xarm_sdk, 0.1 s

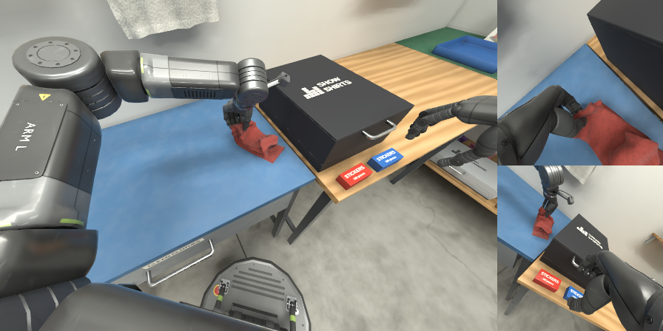R 437 -287 344, 14 11 -98, 77 62 17, 57, tips 15 11 124, 21 83 125, 4 83 125, -13 83 122, -28 85 109. L 573 135 215, -5 -4 -100, -77 -63 6, 3, tips 15 -40 123, 17 -59 126, 4 -56 125, -13 -52 122, -27 -53 109. Base. Head 12 46. Camera 145 15 606, 56 15 -81, 21 -98 -3
right.set_servo_cartesian([436.9, -286.7, 344.1, 169.9, -0.1, 128.7])
right.set_gripper_position(505)
right.move_thumb(15.1, 10.7, 124.2)
right.move_index(20.7, 82.7, 125.2)
right.move_middle(4.0, 82.7, 125.1)
right.move_ring(-12.8, 83.0, 121.9)
right.move_little(-27.6, 85.4, 109.4)
left.set_servo_cartesian([573.1, 135.4, 215.1, 176.4, 0.0, -50.6])
left.set_gripper_position(23)
left.move_thumb(15.2, -40.3, 123.0)
left.move_index(16.6, -59.3, 125.7)
left.move_middle(3.6, -56.3, 125.1)
left.move_ring(-12.8, -51.7, 121.8)
left.move_little(-27.2, -52.9, 109.0)
base.move(0.0, 0.0, 0.0)
head.move(12.0, 46.1)

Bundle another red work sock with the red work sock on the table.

right.set_servo_cartesian([437.2, -286.3, 343.8, 169.9, -0.1, 128.8])
right.move_thumb(15.1, 10.5, 124.2)
right.move_index(20.7, 82.9, 125.2)
right.move_middle(4.0, 82.9, 125.1)
right.move_ring(-12.8, 83.1, 121.9)
right.move_little(-27.5, 85.4, 109.4)
left.set_servo_cartesian([568.9, 127.0, 229.0, 179.8, 0.1, -51.2])
left.set_gripper_position(0)
left.move_thumb(19.1, -69.5, 108.1)
left.move_index(19.8, -39.1, 117.5)
left.move_middle(4.3, -47.9, 121.2)
left.move_ring(-12.4, -51.8, 121.7)
left.move_little(-27.2, -52.8, 109.0)
